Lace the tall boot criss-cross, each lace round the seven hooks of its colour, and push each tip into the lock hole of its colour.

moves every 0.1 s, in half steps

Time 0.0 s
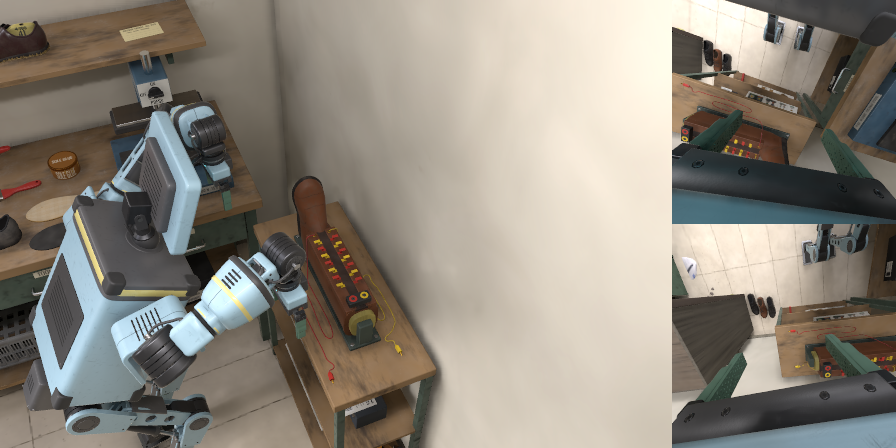C546 R474804468501600501453500588110e415776425 L423806570500600500452500588110e383787624

hold
R500496500 L500496500
R498486499e509498492 L498486499e496484499
R498472499e515488486 L498472499e492470498
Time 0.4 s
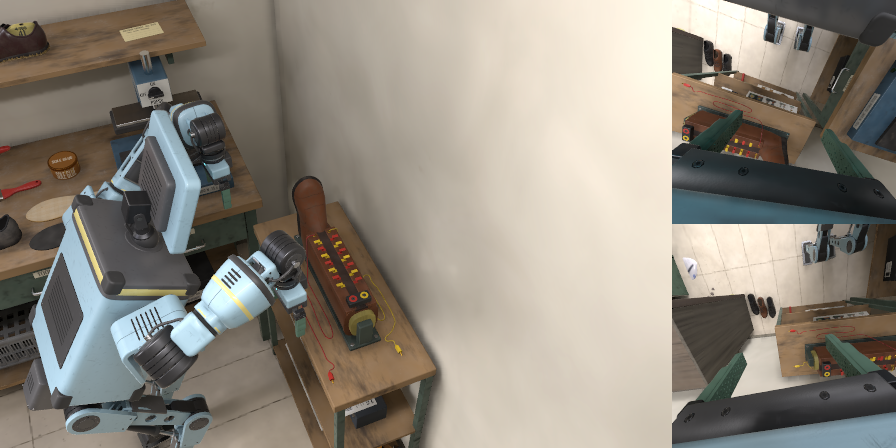C546 R473802468501600501453500588110e416776424 L422803570500600500452500588110e382786624

R499460498501500498500e512476487 L499460498501500498500e493458496
R498452499e508468494 L498452499e493456494
R498446499e508464500 L498444499e493452489
R500450500e504462499 L500450500e492454491
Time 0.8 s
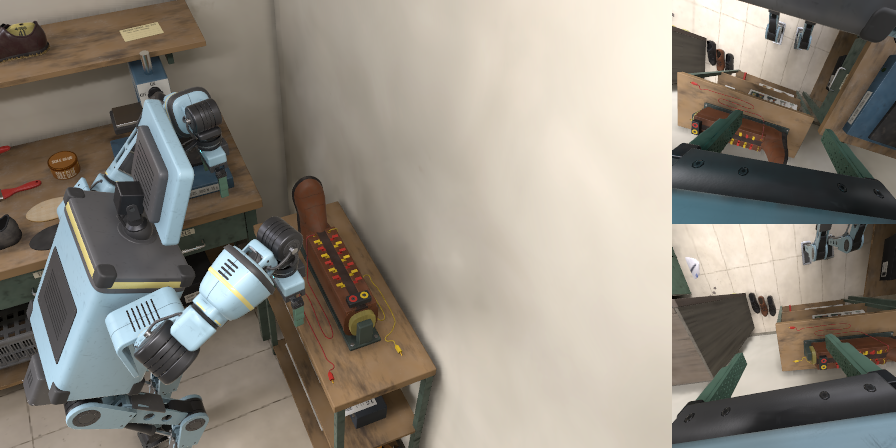C546 R473791467502600501453500588110e418770423 L422792570501600501452500588110e380776622

R500454500e502460499 L501456498e493456494
R500456500e501460498 L501456498e493456494
R498458499e499460498 L498456499e493458496
R498460499e499460496 L498458499501500498500e493460496
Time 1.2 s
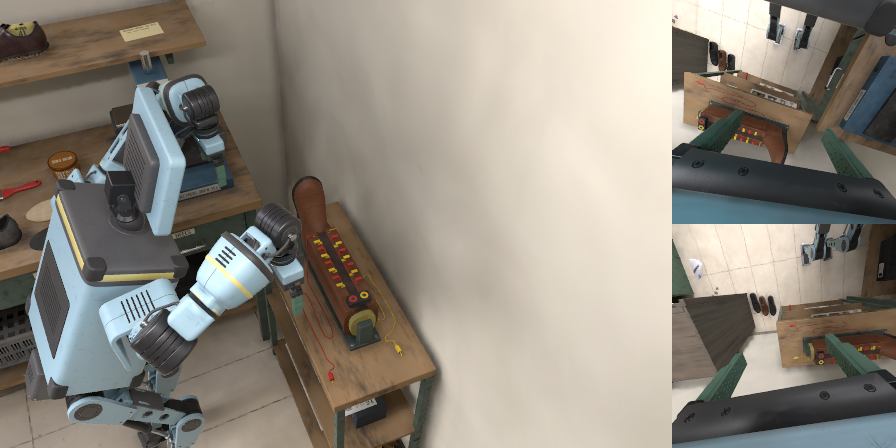C546 R473781467502600501453500588110e418761422 L422782569501600501452500588110e379766621

R500458500501500498500e499458496 L498458499e493458496
R500456500e499458498 L500458500e493456494
R500460500e499458498 L500460500e493458494
R500464500e499458498 L500464500e493460496
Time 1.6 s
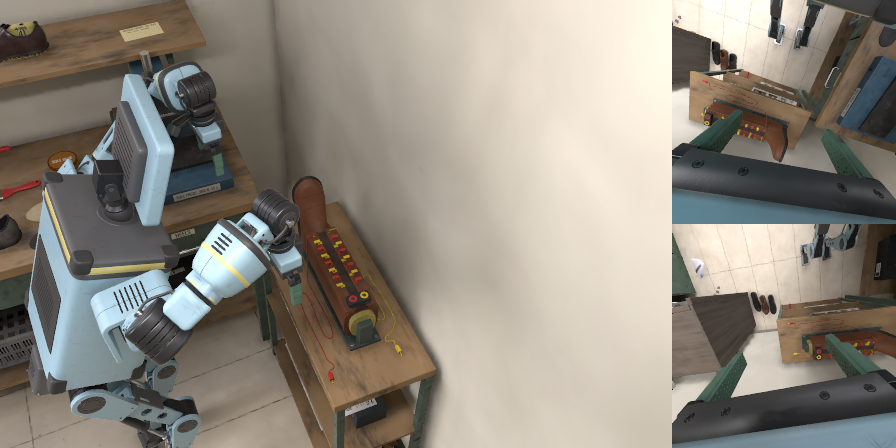C546 R472772467502600501453500588110e418751422 L421773569502600501452500588110e377757619

R500464500e499456498 L502464501e493462494
R502464501e501456498 L503464503e493462494
R503474503499500502500e503458497 L503474503499500502500e490464497
R505490504e506472500 L505490504e494478500
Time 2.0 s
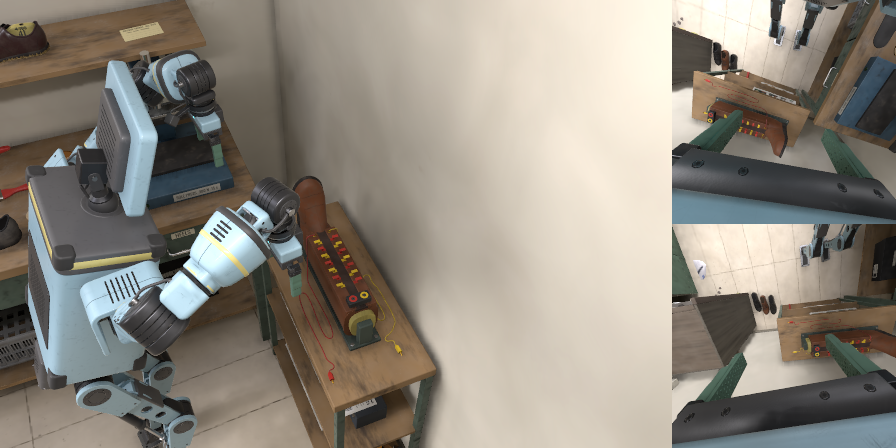C546 R473765467502600501453500588110e418742421 L422766569501600501452500588110e375749618

R507502504499500502500e508492500 L506502502499500502500
Re506502502 L504506501
hold
hold
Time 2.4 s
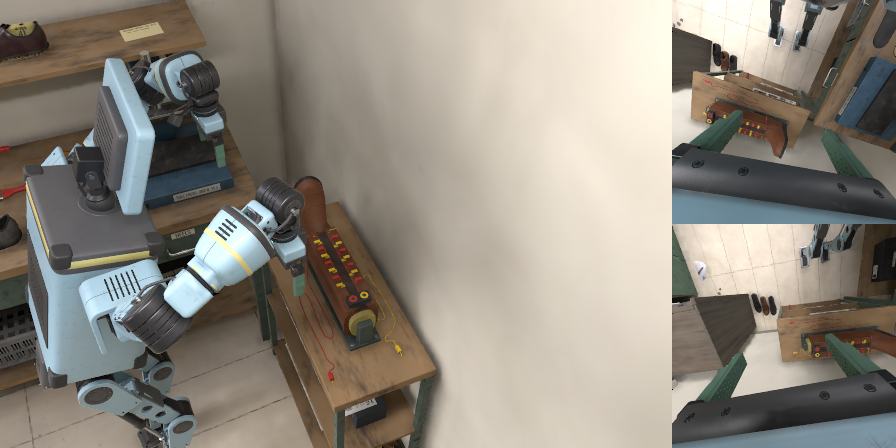C546 R474766468501600501453500588110e419741422 L423768570500600500452500588110e376748619

hold
hold
L501500498498500499500
L502500494496500501500
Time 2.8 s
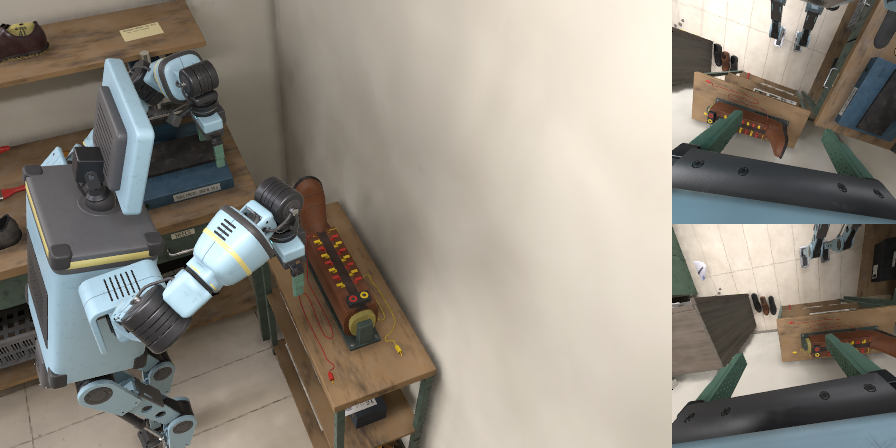C546 R474766468501600501453500588110e419741422 L423768569500600500452500588110e375748619

L501502490492498500500
L501504484489498501500
L500504477485498502500e499502504
L500504471483498501500e496502505
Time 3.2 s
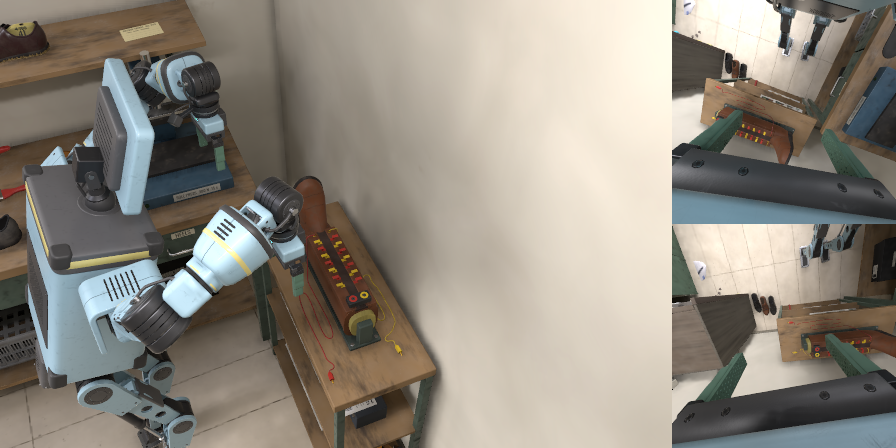C546 R474766468501600501453500588110e419741422 L423768565499599490450508586110e376749619

L499504466479496502500e498504508
L501504463474494503500e499508510
R500500500 L500502458472494504500e501510511
L499498454467492505500e503512511
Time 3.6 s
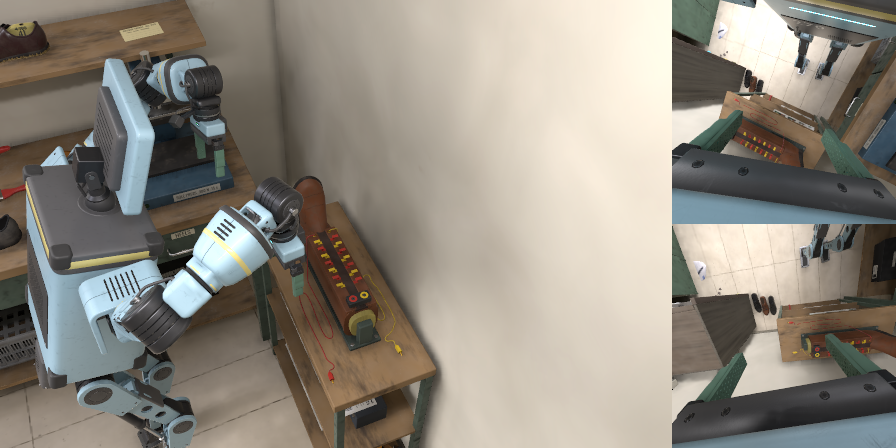C546 R474766468501600501453500588110e419741422 L423769557497596471447523581110e376751621

L498492449465490506500e499508512
L499490448462488510500e498510514
L499482446459486513500e500514515
L499476446456484516500e502516515
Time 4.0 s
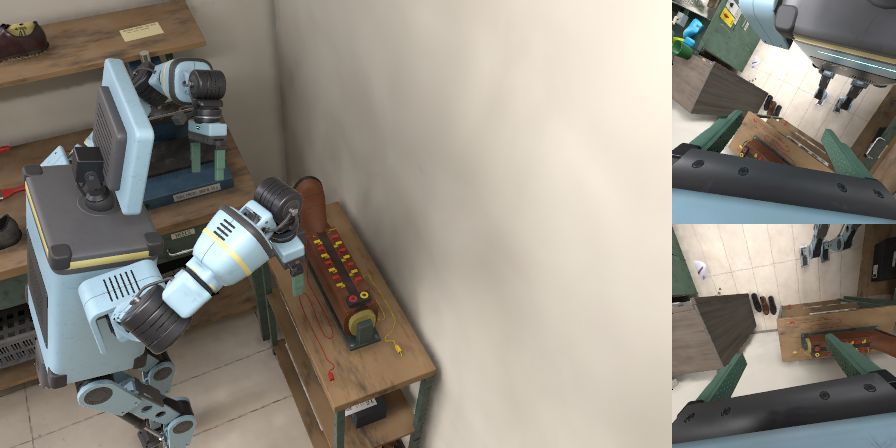C546 R474766468501600501453500588110e419741422 L423767545494582444436540566110e376753624

L501468446453482517500e501518517
L505460449452480521500e501520517
L508456452448478526500e501522519
L512446460448476528500e497516518
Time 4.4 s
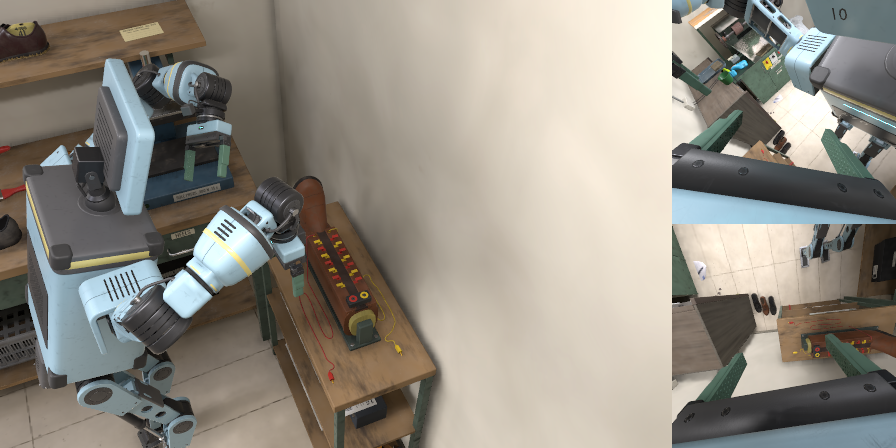C546 R474766468501600501453500588110e419741422 L424758534494555417420547538110e376757627

L520438468449474533500e497518518
L528438477447470539500e501524519
L535436487446470540500e498524520
L545438503445470544500e496524522
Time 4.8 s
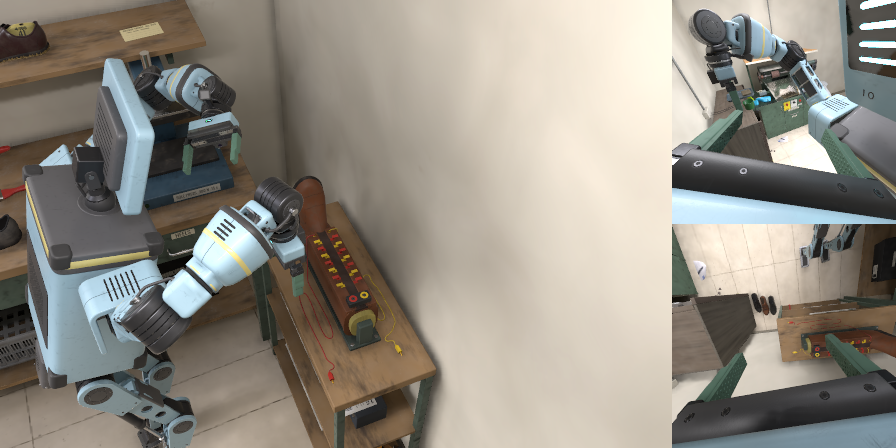C546 R474766468501600501453500588110e419741422 L430744530503518402404529502110e376761631

L554440514444468548500e496522522
L567448526445466553500e496524520
L574462539448466556500e496526520
L579472550448464557500e497524518
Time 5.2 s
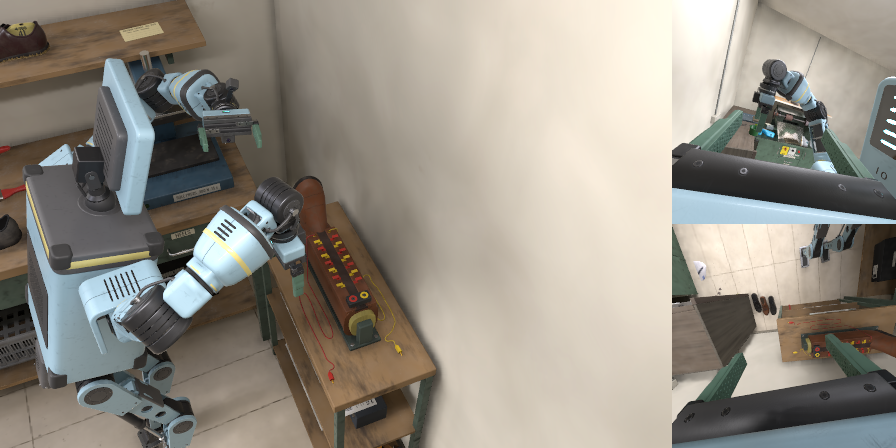C546 R474766468501600501453500588110e419741422 L445734536528485405405483474110e375766635

L584488560448464562500e495522517
L590510570448464564500e495524517
L587530578449464566500e492524519
L584552583452464569500e492528519
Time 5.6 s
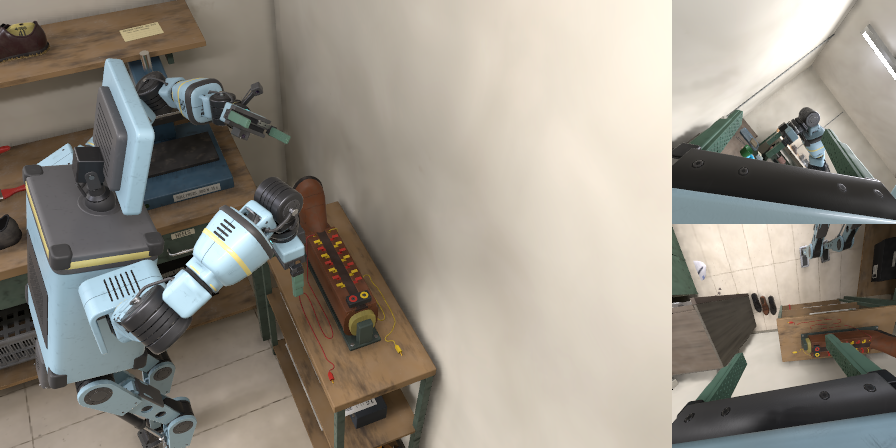C546 R474766468501600501453500588110e419741422 L464738552563475426435430469110e373771640

L575568585455464568500e493526517
L566588586457462569500e493526517
L553602582459462567500e491524516
L539618580463462570500e492522514
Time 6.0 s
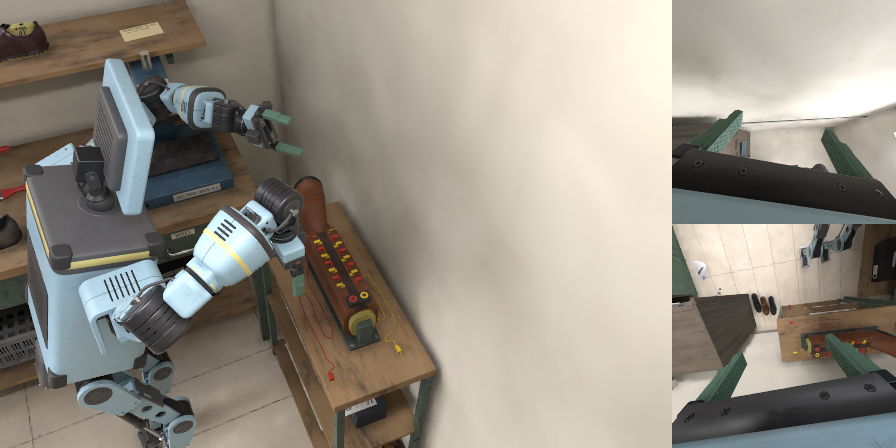C546 R474766468501600501453500588110e419741422 L477758570588496453487402485110e372777643

L520618573467464568500e493516510
L503628568472466567500e490516512
L488626563474466565500e490516512
L473618555479466563500e491512510
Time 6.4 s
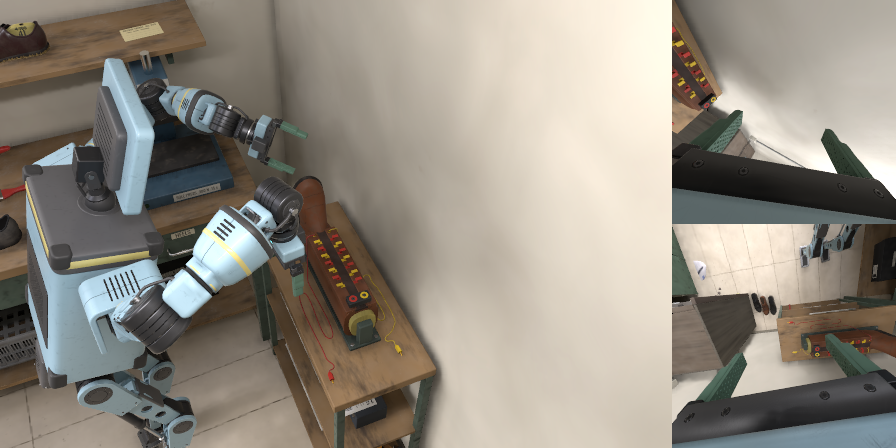C546 R474766468501600501453500588110e419741421 L477785584591534474537408510110e370781646

L461614547484468562500e494508507
L448602541487472559500e492506506
L439592536489474557500e492504506
L432580532492476554500e492504506
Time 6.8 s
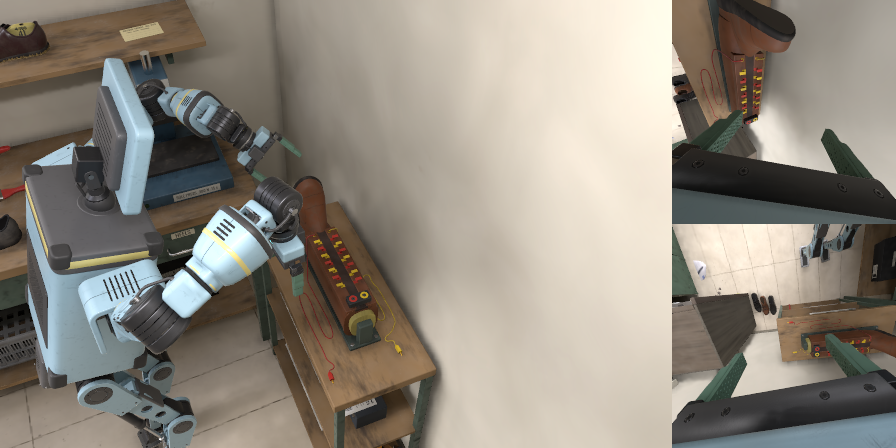C546 R474766468501600501453500588110e419741421 L465806593572568487568433529110e368783648

L429570527495480551500e494504505
L427558522498482548500e494504505
L425546520499486546500e494504505
L428536516500488542500
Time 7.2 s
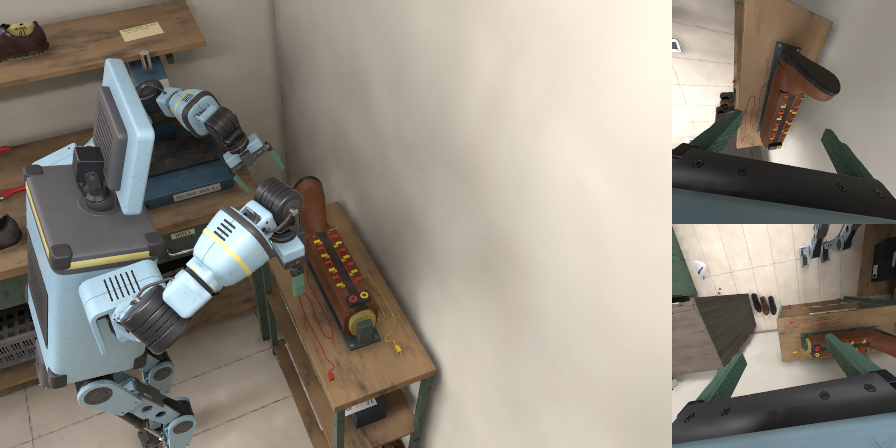C546 R474766468501600501453500588110e419741422 L449819598545589493583461540110e366784649

L431528515501490538500
L433522514502492536500
L438516513502492534500
L445512511504494530500e499506502
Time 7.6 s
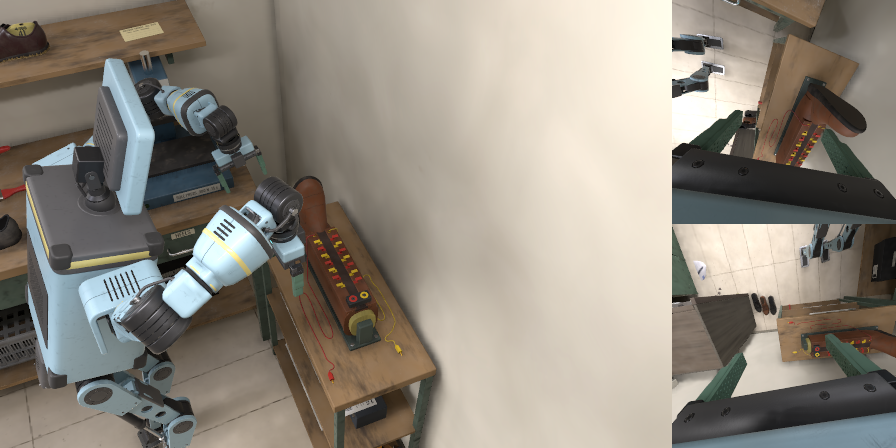C546 R474766468501600501453500588110e419741422 L435823601521598497587482545110e364783650

L452508509503496526500
L456506508502498521500
L463502506503498520500
L469500505502498515500
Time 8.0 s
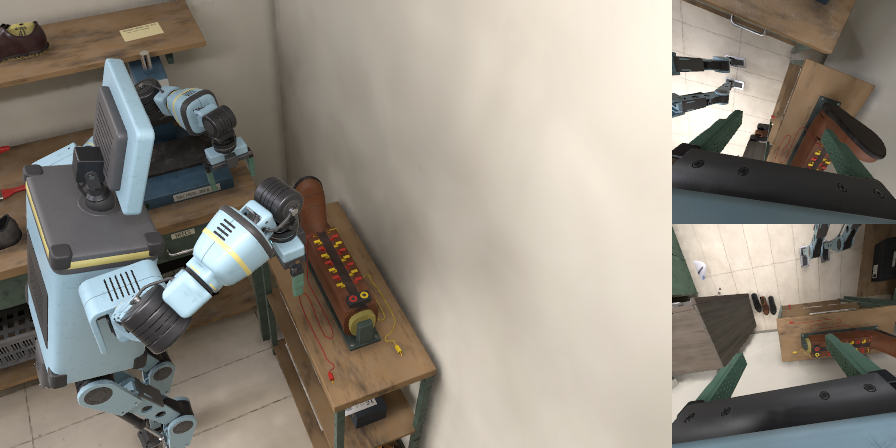C546 R474766468501600501453500588110e419741422 L426824603505600499588496547110e364784650

L478500504501498511500
L484500504502500509500
L491500502
L498500501499500502500
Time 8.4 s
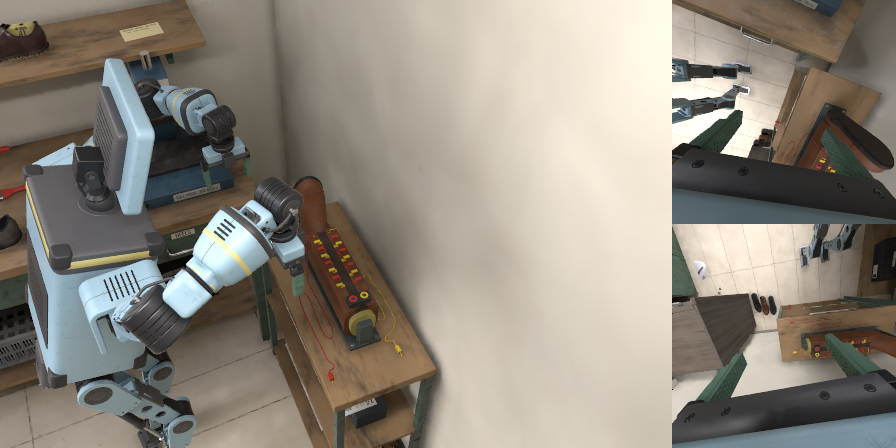C546 R474766468501600501453500588110e419741422 L423824603500600500588500547110e364784650

hold
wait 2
R501500498
R500500494500502500500
R500502487500504500500
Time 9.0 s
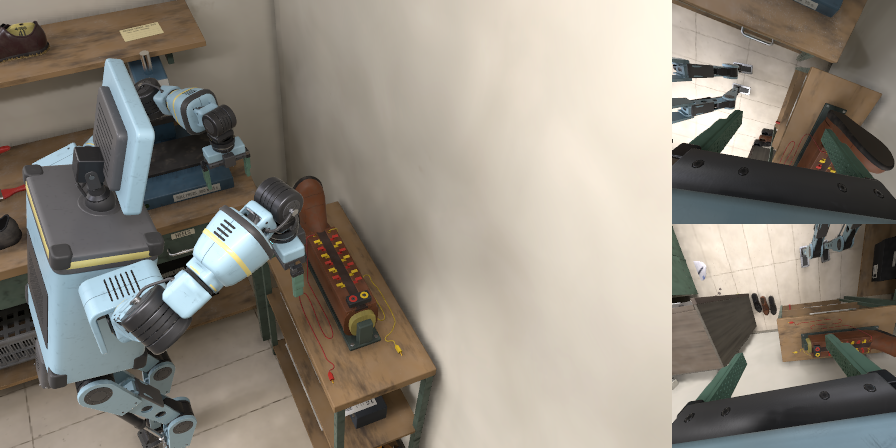C546 R474766467501600501453500588110e419741421 L423824603500600500588500547110e364784650

R497504482502506499500
R497508476502508499500
R496510470504510499500e486512477
R497512468504512499500e485512475
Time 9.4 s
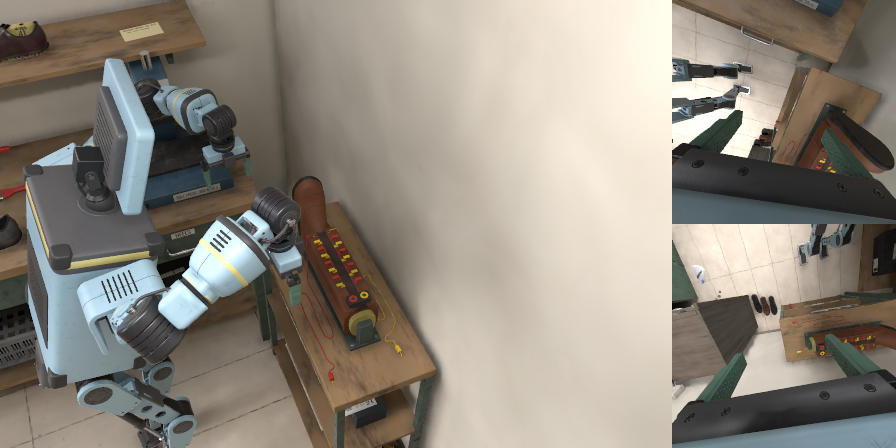C546 R473768462502600503459498591110e417743417 L423824603500600500588500547110e364784650

R496514463504514499500e486518471
R495518459504516499500e485524466
R494524458506516502500e484530464
R493526460508516502500e484532462
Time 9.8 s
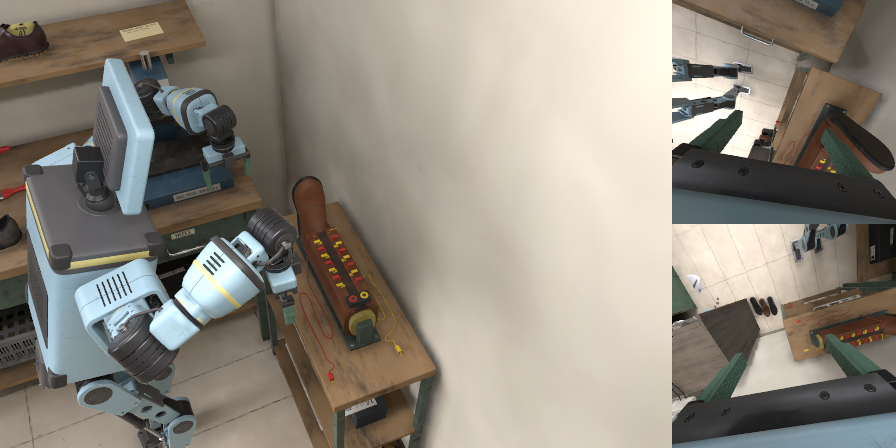C546 R472771454503600507469495595110e413748410 L423824603500600500588500547110e364784650

R493534460508516502500e485538460
R492538462508516500500e486544463
R493542469508516502500
R493544475510514503500
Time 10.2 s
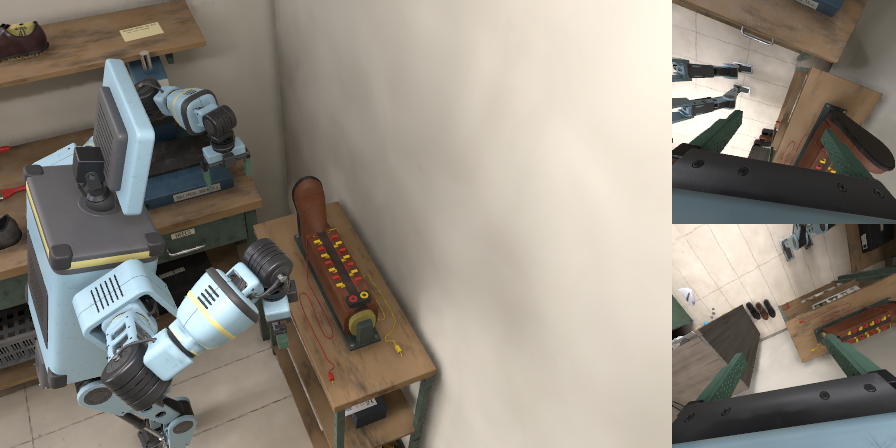C546 R470780446502599513481488597110e410758401 L423824603500600500588500547110e364784651

R493546481510512503500
R495552490509512505500
R494554500509510505500e505560475
R495554509509508505500e513566477
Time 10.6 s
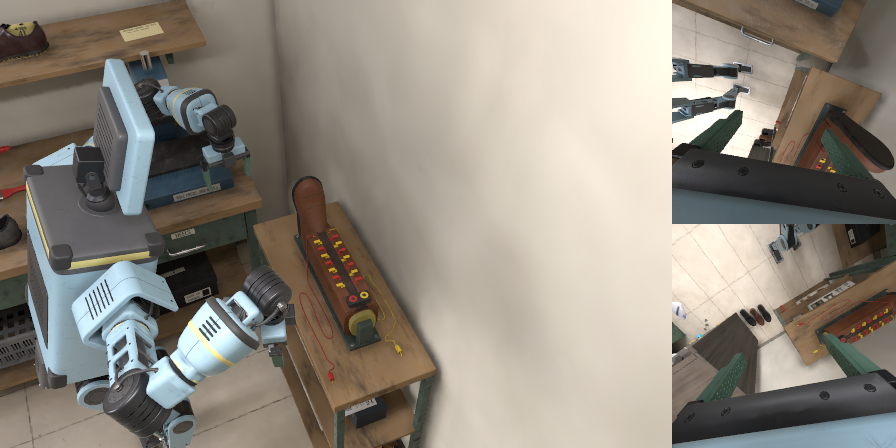C546 R469791444501598520490480598110e410771395 L423824603500600500588500547110e364784651

R496552520509506505500e519562485
R500552529509504505500e524562490
R501552540510502503500e532566497
R504550551510502503500e540562506
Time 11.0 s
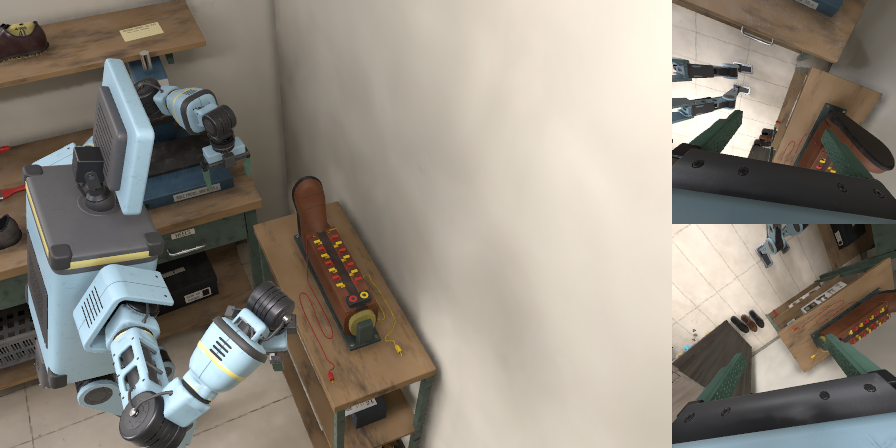C546 R469802450499596527494473596110e415785392 L423824603500600500588500547110e364784650

R508550563508502507500e552558515
R513548575506502508500e562552524
R518546589506504508500
R517546597503506509500e576542545
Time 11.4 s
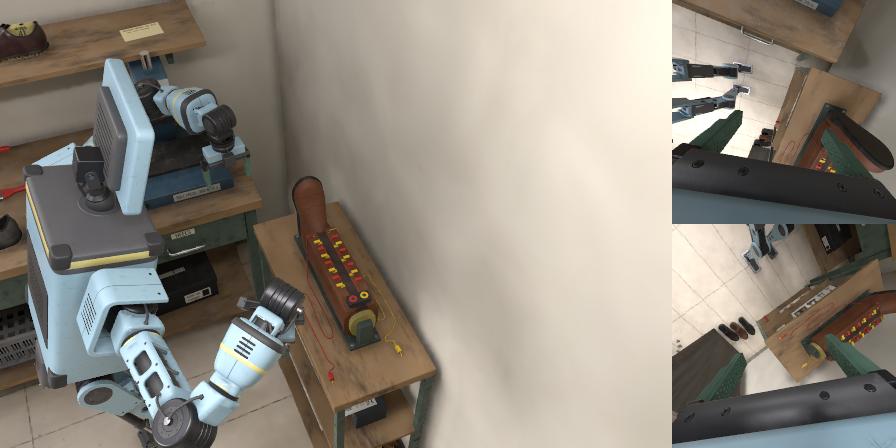C546 R472813466495594532498467595110e428797397 L423824603500600500588500547110e364784650

R516542603501508511500e577532556
R515536605497508510500e575518564
R511534603495508509500e568510566
R506528600492508506500e563500571
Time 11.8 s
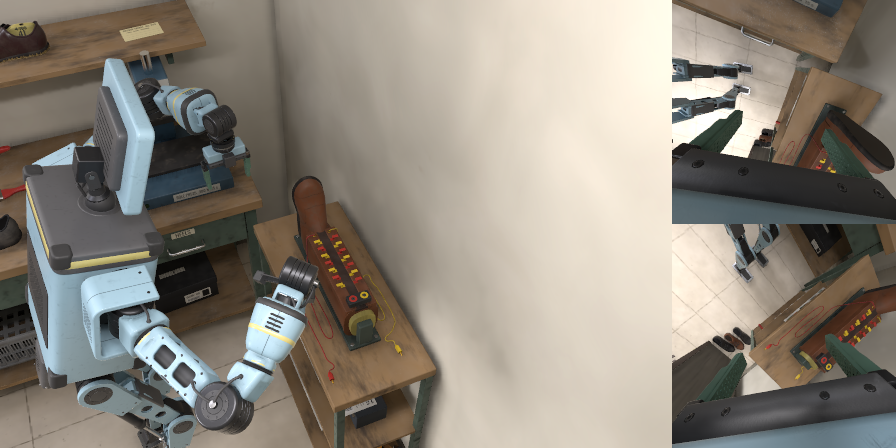C546 R475821489489594531506469595110e445802411 L423824603500600500588500547110e364784650

R501530596489508503500e559496574
R496526593488508499500e551488574
R493522586488506497500e544480571
R494516577487506494500e536472569
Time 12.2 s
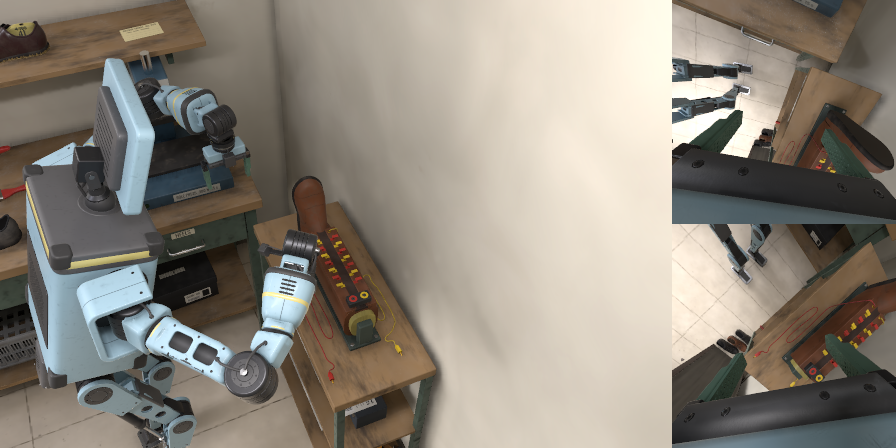C546 R475827509491597523511478597110e457799427 L423824603500600500588500547110e364784650

R493520567485508494500e531474565
R492514562488508490500e525470564
R492514554488506490500e520472560
R495508546489506488500e514470552
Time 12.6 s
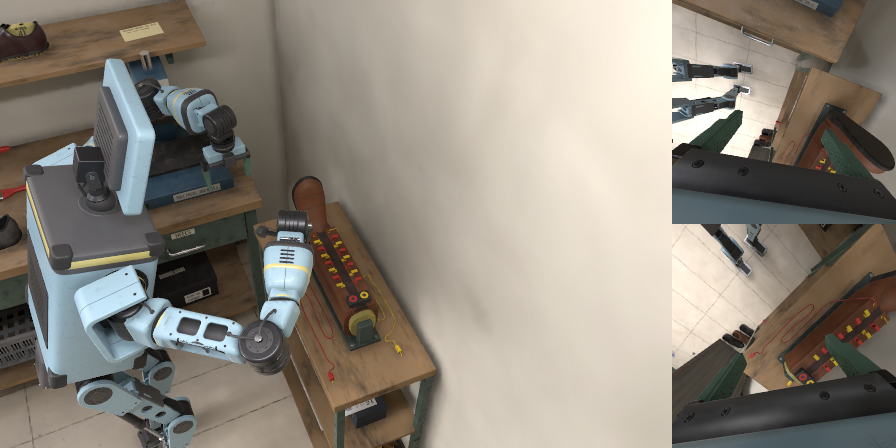C546 R473831523497599513516488598110e463793441 L423824603500600500588500547110e364784650

R497508539489506488500e511472549
R497510532491506489500e506474542
R496506526493504489500e504476535
R498504520494504492500e502478528
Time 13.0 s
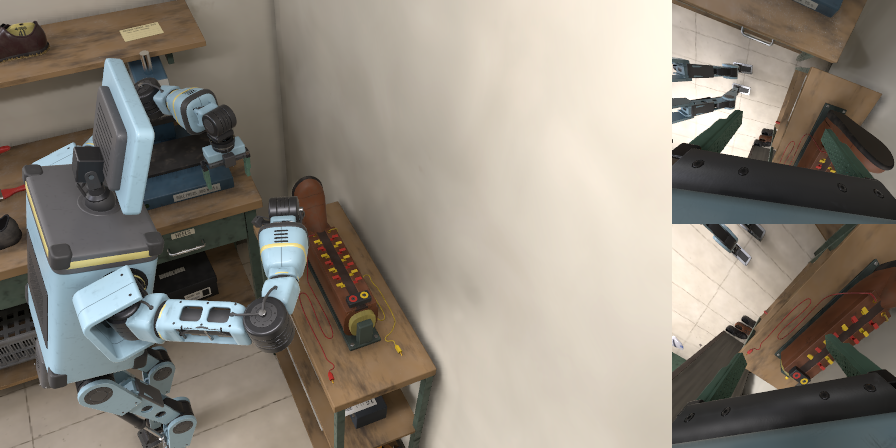C546 R473832531506600505519493598110e464787451 L423824603500600500588500547110e364784650

R500506515495504494500e501484523
R500500513498502493500e499486516
R500502508
hold
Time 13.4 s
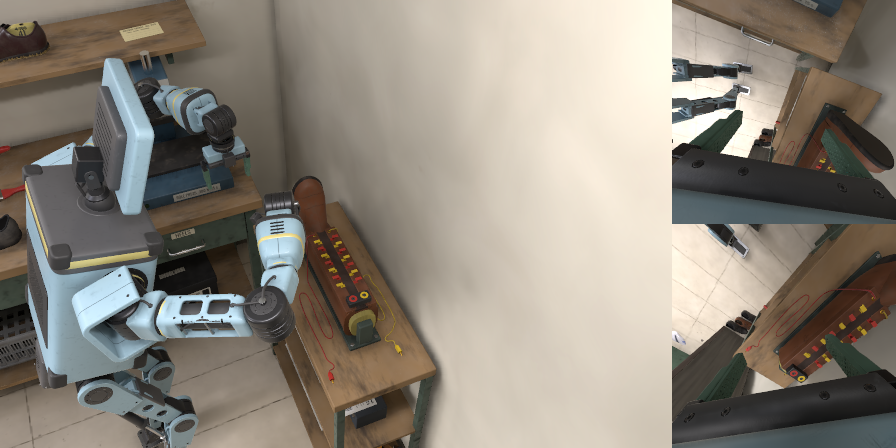C546 R473833533511599503521495598110e464784455 L423824603500600500588500547110e364784650

R500502500498500499500
hold
hold
hold
B501499499
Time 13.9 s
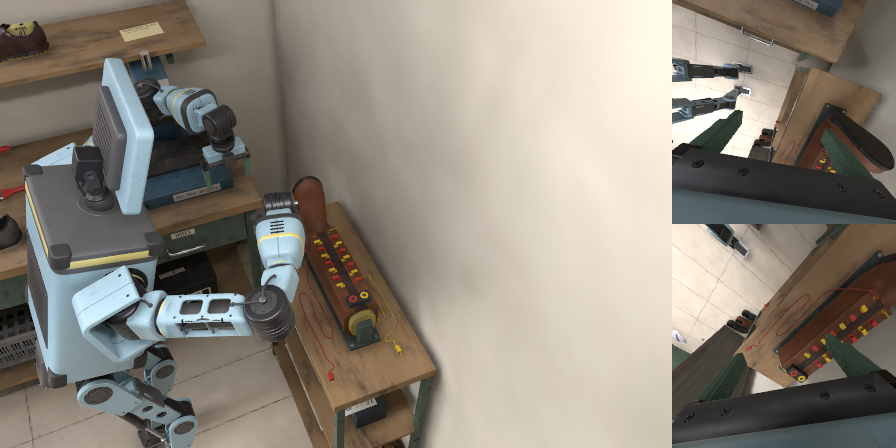C546 R473833533511599502521496598110e465784455 L423824603500600500588500547110e364784650

B506494498
B512488496
B518482493
B523476491
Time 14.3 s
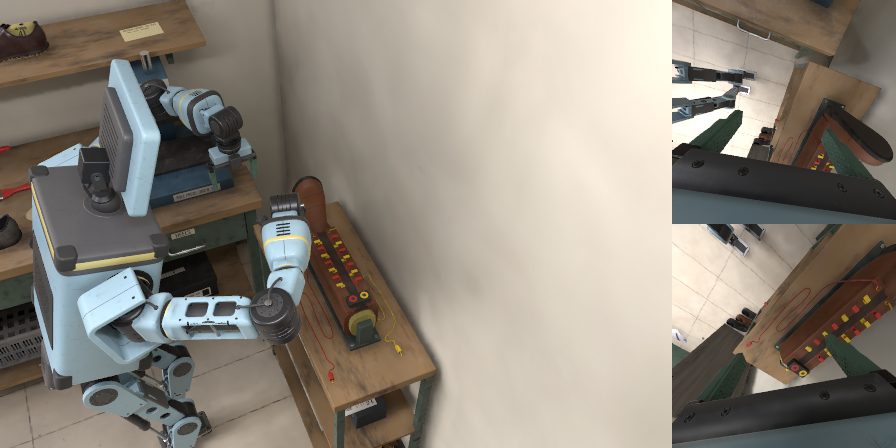C546 R478833530511599502522496597110e470784452 L430824601500600500589500546110e371784648

B527472490
R502500499 B531469488
B533466487
B534465487
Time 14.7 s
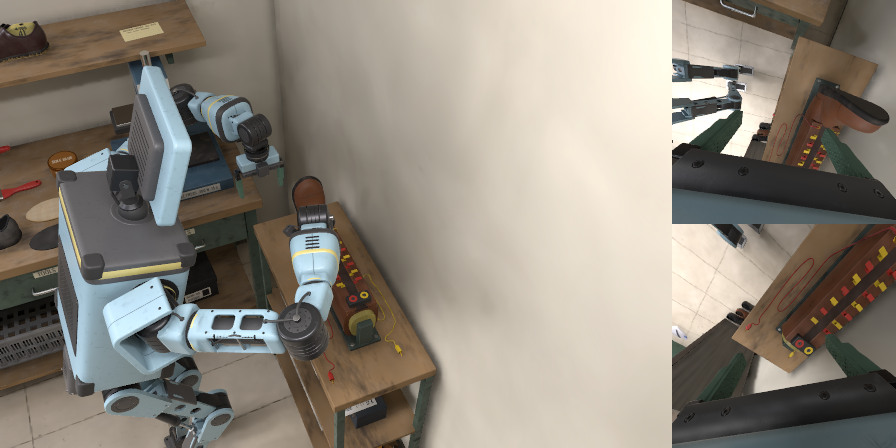C546 R497833520511599501525496597110e485784442 L450824592500600500590500543110e394784642

B534465487
B533466487
B531468488
B527473490
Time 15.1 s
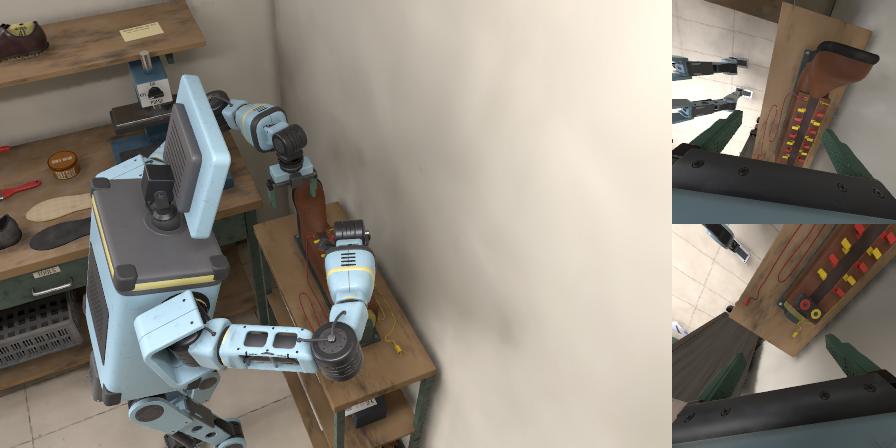C546 R517833507511599501529496596110e502784430 L474824581500600500592500539110e419784633

B522477491
B517482493
B512488495
B507494498
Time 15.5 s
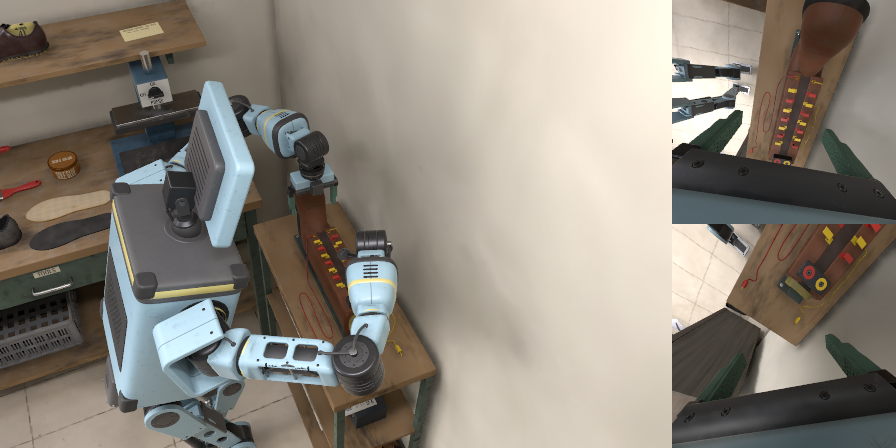C546 R528833500511599501531496595110e511784423 L486824575500600500593500537110e432784628

hold
hold
hold
hold
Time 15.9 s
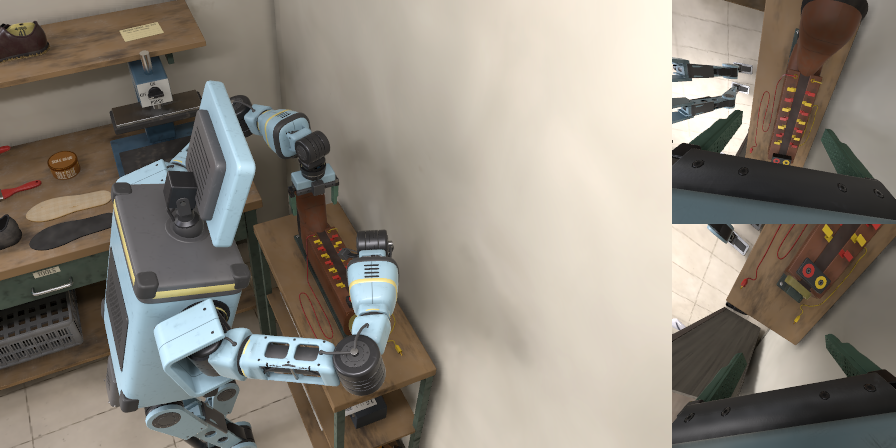C546 R528833500511599501531496595110e512784423 L486824575500600500593500537110e433784628

hold
hold
hold
R500500500500500500460
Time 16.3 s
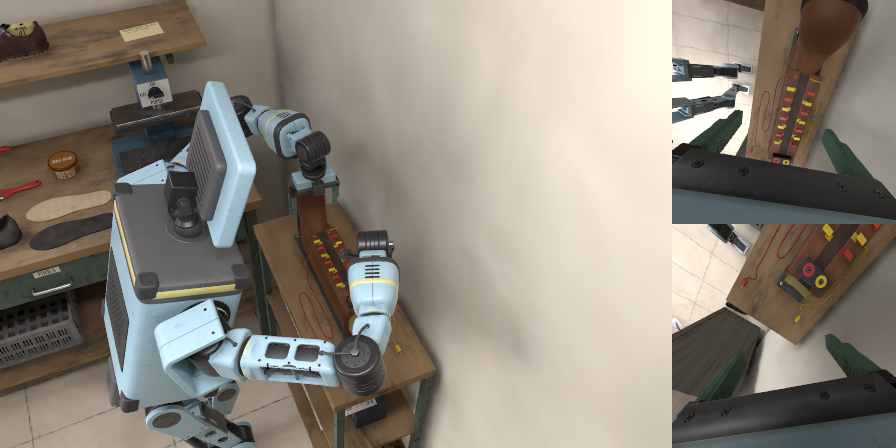C546 R528833500511599501531496595110e512784423 L486824575500600500593500537110e433784628

R504506499500504500460 L500502500
R509516498498508499460 L502504499
R517530499498514499460 L504508499
R523542499498520499464 L508512500
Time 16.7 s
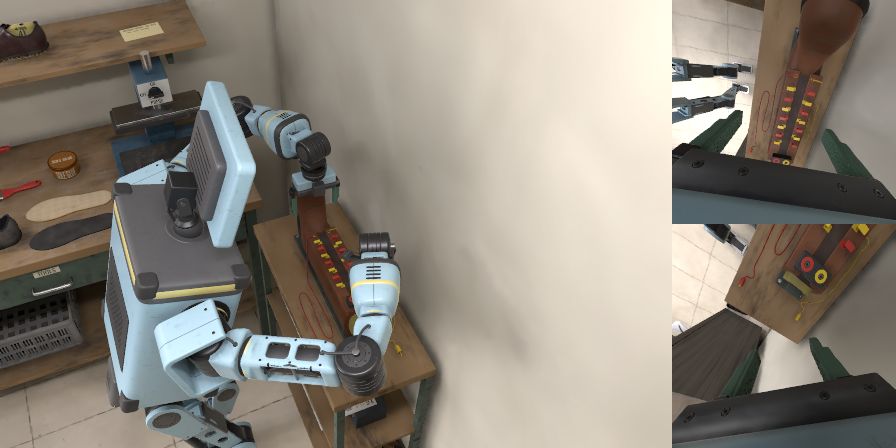C546 R530836499511599499537497593061e512785424 L487825575500600500593500537110e433784628

R532556499497528497500 L510516501
R538564499495534496500 L510520501
R540570497494536498500 L513524500
R540572499495536496500e507526525 L515528498
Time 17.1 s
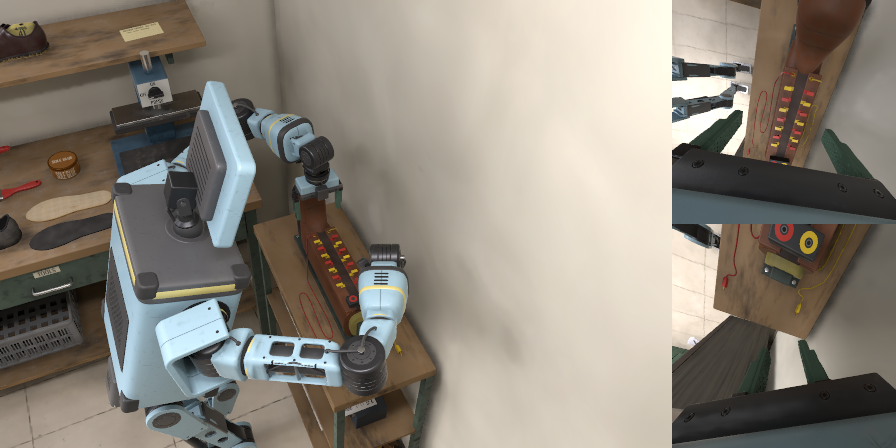C546 R538850499512599493558499581040e514792428 L489829575500600500593500537110e434786627

R537574501495534496500e507526527 L517530499
R532574503497532497500e507532531 L516532501
R526582510497532497500e506540535 L516534501
R520586518497530497500e504544543 L518532501
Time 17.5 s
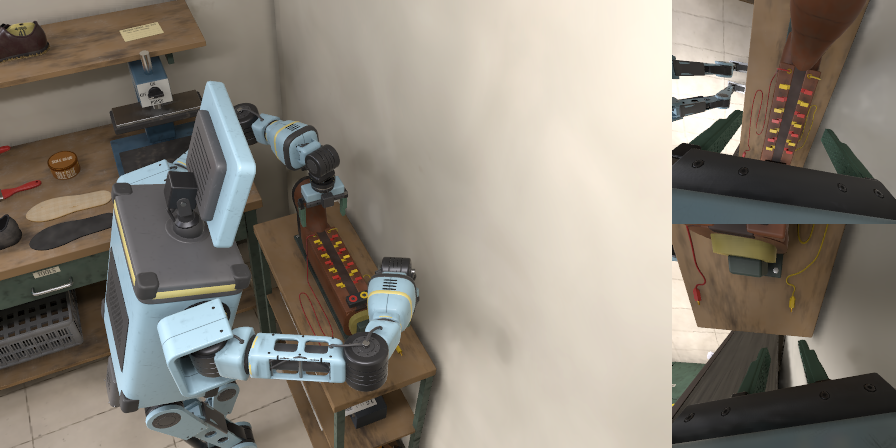C546 R545867500511599487577500564040e516799435 L493836575500600500593500537110e436790626

R510592524497526497500e502548549 L516532501
R503596526497524497500e500550550 L515530500
R500590527499520498500e496550549 L513524498
R500580523499516498500e493546546 L513520500
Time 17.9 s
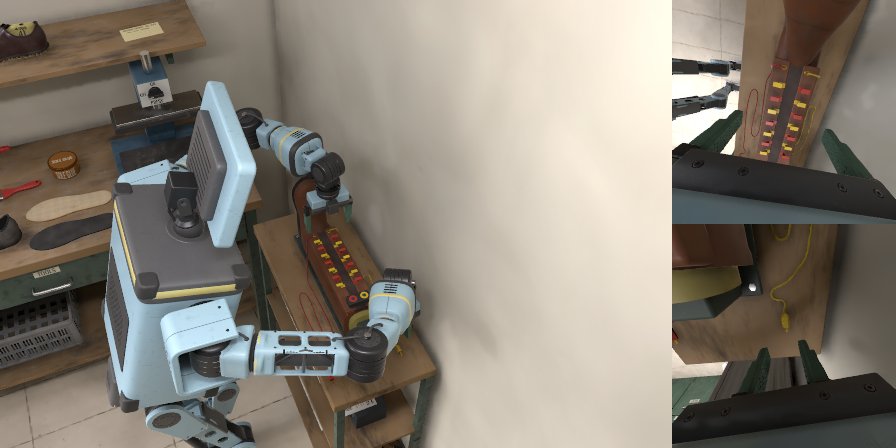C546 R547887505510598482587500549040e516810446 L496843574500600500593500537110e438793625

R499566518498510499500e493538538 L510516501
R498550514500506500500 L506514500
R497530510 L504510499
R498514506 L502504499
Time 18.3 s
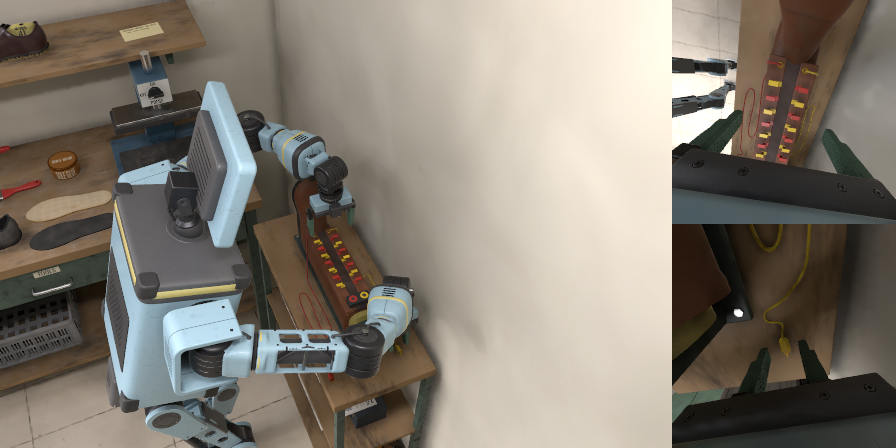C546 R547898508509598481590500544040e515816452 L498846575500600500593500537110e439794625

R499506502
hold
hold
R500500500500500500488
R500504500500502500500
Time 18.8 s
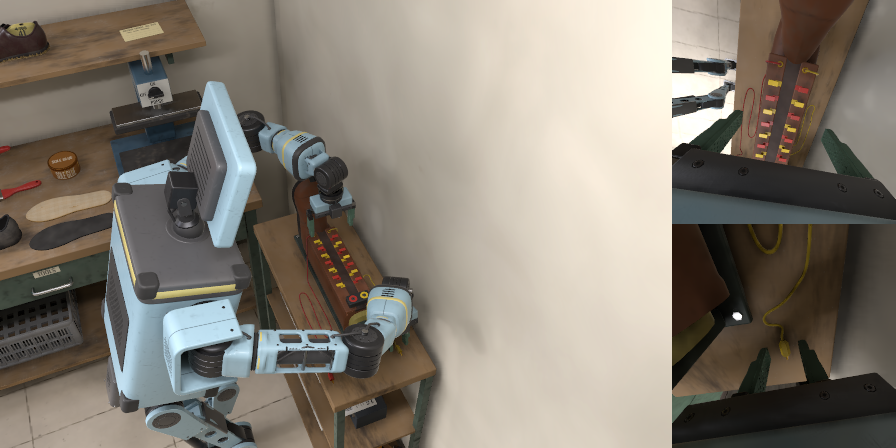C546 R547899509509598481590500544039e514817452 L498846574500600500593500537110e440795625

R501508498500504500500
R501510498500504500500
R502510499500504500500
R502510499
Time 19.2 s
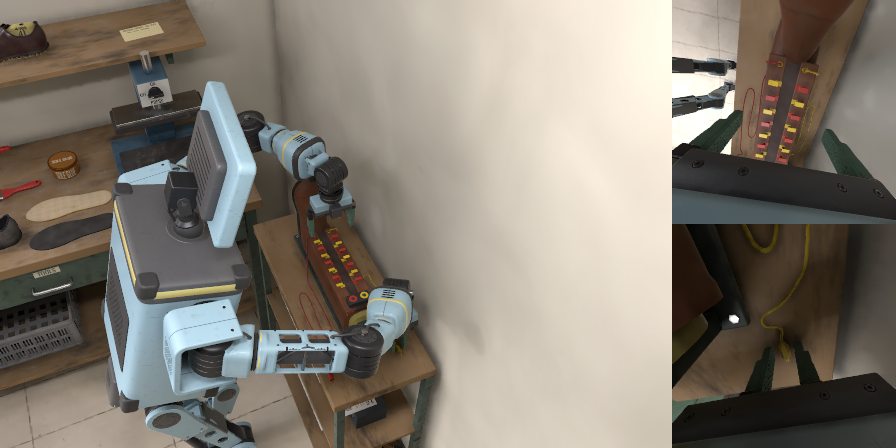C546 R547901508508598481591500541028e514818453 L498846574500600500593500537110e439795625

R501510498500502500500
R501510498
R501510498
R500500500
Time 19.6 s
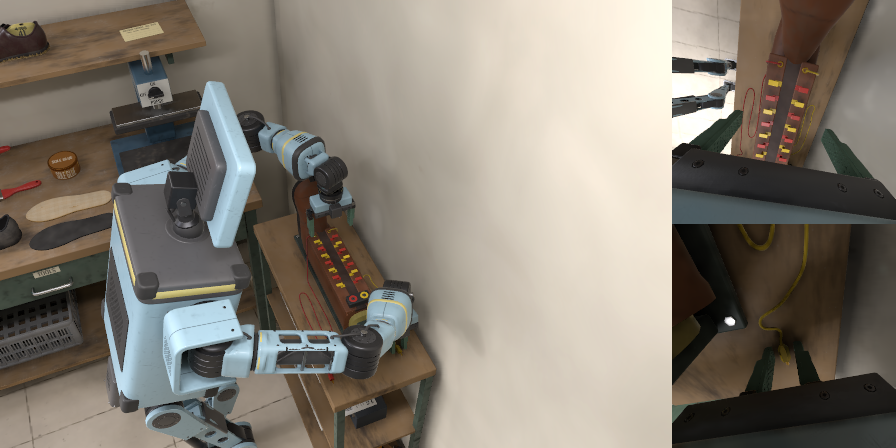C546 R547903508508598481592500540028e514819453 L498846574500600500593500537110e439794625

hold
hold
hold
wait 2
R500500500500500500472
